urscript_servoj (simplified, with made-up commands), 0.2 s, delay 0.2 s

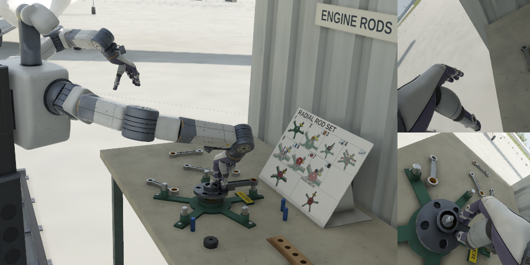R joints 49 94 -64 69 136 -80 -97, 377 -616 72, 0 1 -100, 44 90 1, 16, tips 14 31 124, 24 61 126, 7 62 126, -10 43 56, -22 42 51. L joints 109 26 -84 115 -106 95 -92, 484 24 269, 0 0 -100, -100 0 0, 96, tips 15 12 123, 21 -106 124, 4 -106 125, -13 -107 122, -28 -104 102. Torso joints 683. Base. Camera -850 -1689 796, 68 66 -32, 70 -71 3
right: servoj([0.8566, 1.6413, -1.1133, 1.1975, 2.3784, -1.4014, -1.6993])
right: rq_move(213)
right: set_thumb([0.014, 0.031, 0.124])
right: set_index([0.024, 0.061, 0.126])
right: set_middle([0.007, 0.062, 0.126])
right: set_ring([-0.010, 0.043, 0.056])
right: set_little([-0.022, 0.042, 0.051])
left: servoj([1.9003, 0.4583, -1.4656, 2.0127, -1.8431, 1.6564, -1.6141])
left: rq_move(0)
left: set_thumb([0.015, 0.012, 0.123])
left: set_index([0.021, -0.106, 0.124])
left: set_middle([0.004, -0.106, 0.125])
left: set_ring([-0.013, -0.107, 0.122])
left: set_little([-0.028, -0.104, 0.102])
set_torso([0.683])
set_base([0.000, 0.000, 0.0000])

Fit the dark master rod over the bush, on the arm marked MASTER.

right: servoj([0.8233, 1.6108, -1.1484, 1.1682, 2.4047, -1.3659, -1.7440])
right: rq_move(253)
right: set_thumb([0.019, 0.065, 0.109])
right: set_index([0.021, 0.043, 0.119])
right: set_middle([0.006, 0.047, 0.118])
right: set_ring([-0.011, 0.043, 0.055])
left: servoj([1.9000, 0.4570, -1.4661, 2.0113, -1.8434, 1.6564, -1.6143])
